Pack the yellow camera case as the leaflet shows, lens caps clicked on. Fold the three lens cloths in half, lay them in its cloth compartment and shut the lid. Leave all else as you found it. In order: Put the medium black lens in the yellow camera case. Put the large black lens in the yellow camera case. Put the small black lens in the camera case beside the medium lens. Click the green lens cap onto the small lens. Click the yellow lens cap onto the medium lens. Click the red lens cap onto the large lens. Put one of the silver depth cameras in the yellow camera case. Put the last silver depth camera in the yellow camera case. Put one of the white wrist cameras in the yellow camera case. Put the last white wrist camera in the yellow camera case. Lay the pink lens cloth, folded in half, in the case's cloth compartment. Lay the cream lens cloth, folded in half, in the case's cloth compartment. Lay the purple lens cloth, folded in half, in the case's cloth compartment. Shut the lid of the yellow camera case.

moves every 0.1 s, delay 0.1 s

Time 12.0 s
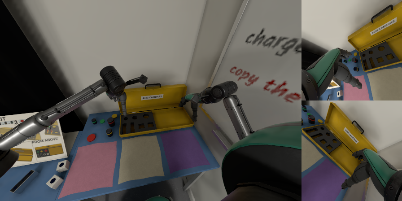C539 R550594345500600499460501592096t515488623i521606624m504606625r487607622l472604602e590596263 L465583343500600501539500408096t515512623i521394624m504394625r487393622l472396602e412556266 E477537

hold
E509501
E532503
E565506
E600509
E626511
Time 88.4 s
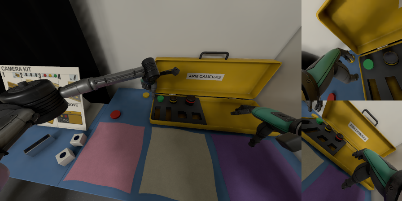C543 R583584300497598521497479598096t515488623i521606624m504606625r487607622l472604602e591595202 L497589360501600500513500401052t515486624i524420626m506420625r490460566l479461559e424542297 E508530

L481502513500500500500t500501500
L484503514
L486504515
L491505516
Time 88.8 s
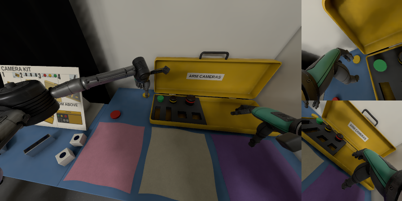C543 R583584300497598520497479598096t515488623i521606624m504606625r487607622l472604602e591595202 L488590365500600500513500401058t515490624i524417626m506416625r490460566l479461559e419542295 E508530

L496506517
L501508518
L503509518
L504509516
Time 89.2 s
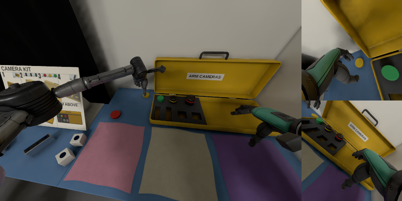C543 R583584300497598521497479598096t515488623i521606624m504606625r487607622l472604602e591595202 L486593372500600500513500401058t515490624i524417626m506416625r490460566l479461559e421543296 E508530

L503509514
L502511510
L501513506
L500514503e503503500
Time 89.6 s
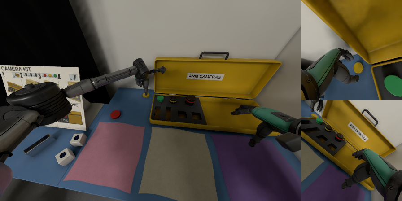C543 R583584300497598520497479598096t515488623i521606624m504606625r487607622l472604602e591595202 L487597378500600500513500401058t515490624i524417626m506416625r490460566l479461559e427545297 E508530

L500514501e502502500
L501508500
hold
hold
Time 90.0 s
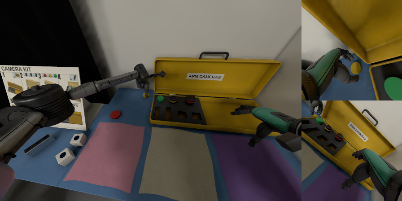C543 R583584300497598520497479598096t515488623i521606624m504606625r487607622l472604602e591595202 L488603379500600500512500401058t515490624i524417626m506416625r490460566l479461559e428546297 E508530

hold
hold
hold
L499499500
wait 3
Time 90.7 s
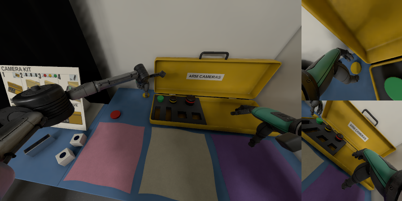C543 R583584300497598520497479598096t515488623i521606624m504606625r487607622l472604602e591595202 L487603379500600500513500401058t515490624i524417626m506416625r490460566l479461559e428546297 E508530

L500502499
L501505499
L501507499
L501506500
L500505500
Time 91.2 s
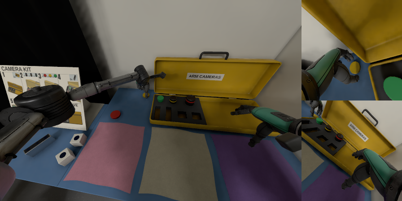C543 R583584300497598520497479598096t515488623i521606624m504606625r487607622l472604602e591595202 L488605379500600500513500401058t515490624i524417626m506416625r490460566l479461559e428547297 E508530

L500504500
L499503499
L499503499
hold
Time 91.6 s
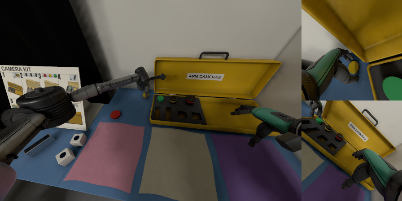C543 R583584300497598520497479598096t515488623i521606624m504606625r487607622l472604602e591595202 L488606379500600500513500401058t515490624i524417626m506416625r490460566l479461559e428548297 E508530

hold
Lt500497500i500503500m500503500
Lt500494500i500505500m500505500
hold
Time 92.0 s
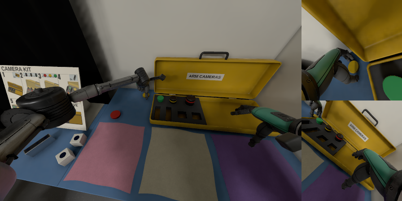C543 R583584300497598520497479598096t515488623i521606624m504606625r487607622l472604602e591595202 L487607379500600500513500401054t515488624i524419626m506419625r490460566l479461559e428548297 E508530

Lt500495500i500505500m500505500
Lt500496500i500505500m500505500
Lt500496500i500505500m500505500
Lt500496500i500506500m500505500
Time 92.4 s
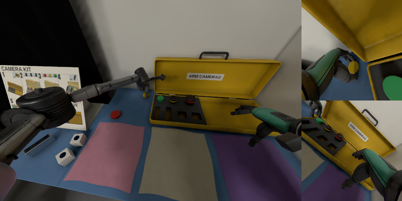C543 R583584300497598520497479598096t515488623i521606624m504606625r487607622l472604602e591595202 L488607379500600500513500401043t515483624i524425626m506425625r490460566l479461559e428548297 E508530

Lt500501500i500502500m500501500
Lt500494499i500503499m500502499
Lt501487498i499505499m500504499r500500497l501500498
Lt501481496i499507498m500507498
Li499508499l501500497
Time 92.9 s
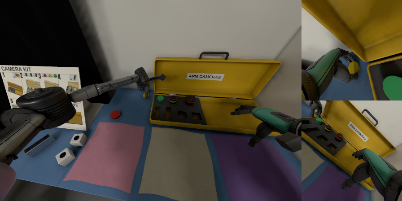C543 R583584300497598520497479598096t515488623i521606624m504606625r487607622l472604602e591595202 L488607379500600500513500401041t515482624i524427625m506426625r490460565l479461559e428548297 E508530

Lt501483497i499510499m500509498r500500497l501500497
Li499510498
Lr500500497l500500498
L500499500r500500497l500500498
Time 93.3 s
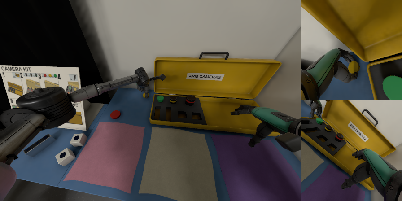C543 R583584300497598520497479598096t515488623i521606624m504606625r487607622l472604602e591595202 L488607379500600500513500401039t515481624i524427625m506427625r491460561l480461555e428548297 E508530

L500496500
L500492500r500499497l500499498
L500489499
L499487497
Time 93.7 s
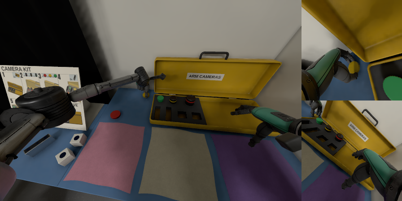C543 R583584300497598520497479598096t515488623i521606624m504606625r487607622l472604602e591595202 L487605379500600500513500401039t515481624i524428625m506427625r491460558l479461553e428548297 E508530

L498485494i499508499r499499499l500499499
L497484492
L498482489t502482497r499499499l500499499
L499482487
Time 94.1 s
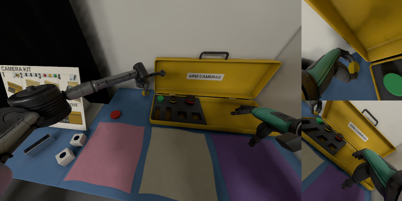C543 R583584300497598520497479598096t515488623i521606624m504606625r487607622l472604602e591595202 L487600377500600501513501401039t515481624i524427625m506427625r490459557l479459552e425546297 E508530

L500484484
L502486482e491492498
L504487481
L507488481
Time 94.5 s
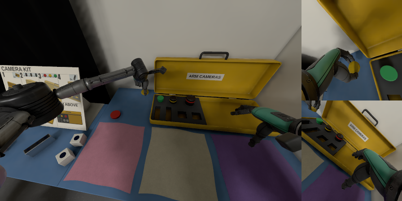C543 R583584300497598520497479598096t515488623i521606624m504606625r487607622l472604602e591595202 L487593370500600501513501401039t515481625i524427626m506427625r490458556l478459551e421543296 E508530

L510491481
L514491483
L522493486
L529495489499500500500
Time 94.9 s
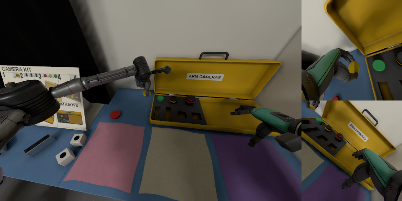C543 R583584300497598520497479598096t515488623i521606624m504606625r487607622l472604602e591595202 L491589363500600501513501401039t515481625i524427626m506427625r490458556l478459551e420542296 E508530

L536498491498500500500
L540499493e534497508
L542499493499501500500e536496507
L541498493499500500500e536497505
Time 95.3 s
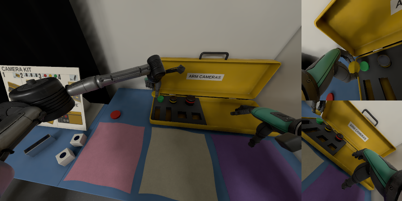C543 R583584300497598520497479598096t515488623i521606624m504606625r487607622l472604602e591595202 L505588359501600499513499401039t515481625i524427626m506427625r490458556l478459551e431542299 E508530

L538500494499500500500e536499503
L535501497499500500500
L529503499
L523506500
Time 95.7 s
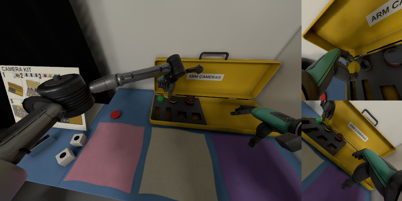C543 R583584300497598521497479598096t515488623i521606624m504606625r487607622l472604602e591595202 L522588357500600497513497401039t515481625i524427626m506427625r490458556l478459551e446541300 E508530

L515507500
L508507500
L503505500
hold
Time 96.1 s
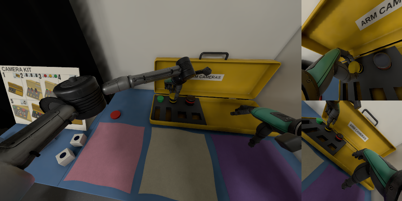C543 R583585300497598520497479598096t515488623i521606624m504606625r487607622l472604602e591595202 L529591357500600497512497401039t515481625i524427626m506427625r490458556l478459551e454542299 E508530

hold
hold
L499500501
L499502501
L500503500
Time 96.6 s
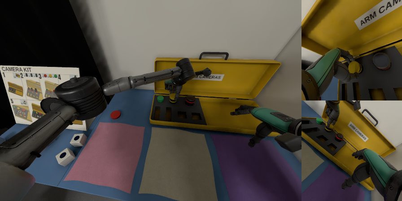C543 R583584300497598520497479598096t515488623i521606624m504606625r487607622l472604602e591595202 L529591357501600497513497401039t515481625i524427626m506427625r490458556l478459551e454542299 E508530

L500503500
L500503500
L500504500
L500504500
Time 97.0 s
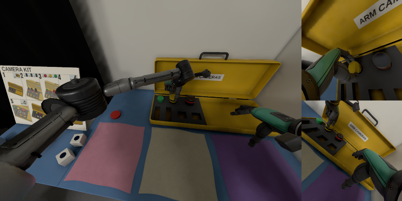C543 R583584300497598520497479598096t515488623i521606624m504606625r487607622l472604602e591595202 L529593358500600497513497401039t515481625i524427626m506427625r490458556l478459551e454543299 E508530

L500504499
hold
hold
L500500500
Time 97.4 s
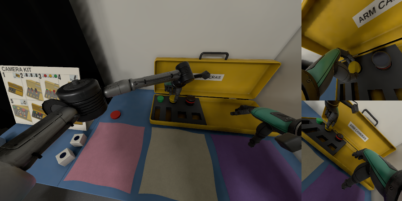C543 R583584300497598520497479598096t515488623i521606624m504606625r487607622l472604602e591595202 L529594357500600497513497401039t515481625i524427626m506427625r490458556l478459551e454544299 E508530

hold
Lt501478495i498511497m500510497r500499500
L500501500t503467490i498517496m500515495
L500503500t503464488i497519495m500517494
L500504500t503462487i498520495m500518494
L500505499
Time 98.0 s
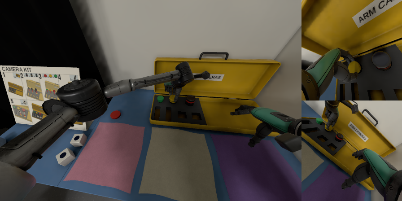C543 R583584300497598521497479598096t515488623i521606624m504606625r487607622l472604602e591595202 L529595358501600497513497401038t515480624i524428625m506427625r490457556l478459551e454544299 E508530

L500506500m499518494
L500507500
L499508500
L499509500
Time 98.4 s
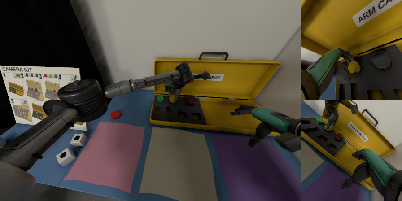C543 R583584300497598521497479598096t515488623i521606624m504606625r487607622l472604602e591596202 L529595358501600497513497401037t514480624i525428625m506427625r490457556l478459551e454544300 E508530

hold
hold
Lt505462487r500499499l500499499
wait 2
L499505500t505465488i497518495m500517495
L499503500t505467489i497517495m500516495
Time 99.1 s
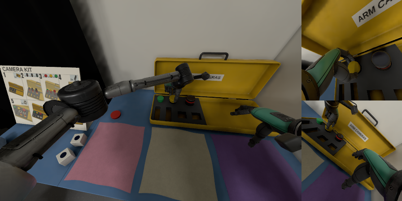C543 R583584300497598521497479598096t515488623i521606624m504606625r487607622l472604602e591596202 L529595358501600497512497401037t514480624i525428625m506427625r490457556l478458550e454545300 E508530

L499501500t505469490i497516496m500515495
L500499500t504470491m500515496
L500498499i498515496m500514496
L500496499t503471491
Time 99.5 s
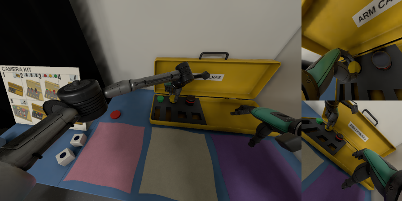C543 R583584300497598520497479598096t515488623i521606624m504606625r487607622l472604602e591595202 L529595358501600497512497401038t516480624i524428625m506427625r490457556l478458550e454544299 E508530

L500494500t502471492m500513496
L500493500t502472492
Li497515497
hold
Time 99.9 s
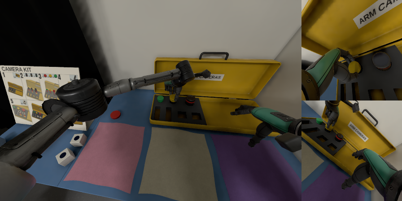C543 R583584300497598521497479598096t515488623i521606624m504606625r487607622l472604602e591595202 L529593357501600497513497401038t516480624i524428625m506427625r490457556l478458550e454544299 E508530

hold
hold
L500501500
L500503500
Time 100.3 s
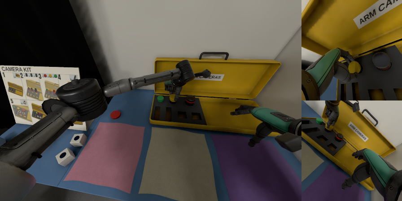C543 R583584300497598520497479598096t515488623i521606624m504606625r487607622l472604602e591595202 L529593357501600497513497401038t516480624i523427626m506427625r490457556l478458550e454544299 E508530

L500505500e499499500
L500505499t501479495i499511497m500510497
Lt500493499i500504499m500503499
Lt500501500i500499500m500499500
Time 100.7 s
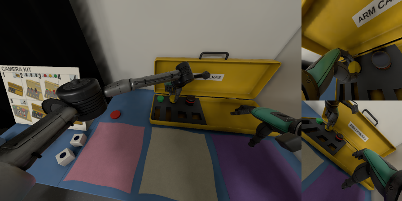C543 R583584300497598520497479598096t515488623i521606624m504606625r487607622l472604602e591595202 L529595357501600497513497401039t516481624i523427626m506427625r490457556l478458550e454543299 E508530

Lt500501500i500498500m500499500
Lt500501500i499498500m500498500
Lt500501500i500498500m500498500
Lt500505500i500495500m500494500r500501501l500501501
Lt500508500i500493500m500492500r500501502l501503503
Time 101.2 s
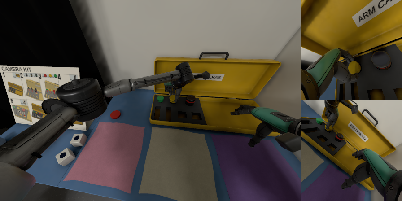C543 R583584300497598520497479598096t515488623i521606624m504606625r487607622l472604602e591595202 L529595357501600497513497401044t516483625i523425626m506425625r490457556l478458550e454544299 E508530

Lt500505500m500495500r500502506l500501504
Li500497500r500501504l501502504
Lt500499500r500502507l501501505
Lr500501505l500500503
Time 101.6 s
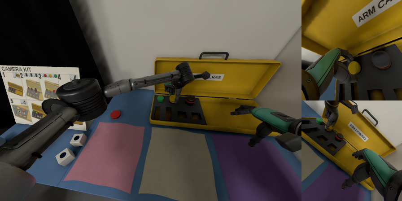C543 R583584300497598520497479598096t515488623i521606624m504606625r487607622l472604602e591595202 L529595357501600497513497401056t516489625i523418626m506418625r490459560l478460554e454544299 E508530

Ll500500503
Lr500500502
hold
L499499500l501500501
L499494500
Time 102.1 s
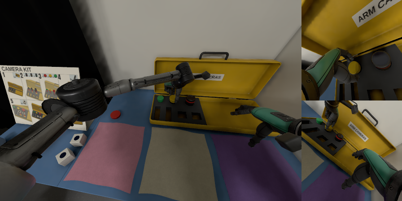C543 R583584300497598520497479598096t515488623i521606624m504606625r487607622l472604602e591595202 L529595357501600497513497401055t516488625i523418626m506418625r490460566l478461559e454544299 E508530

L499489500
L497487499
L493488497
L485490495
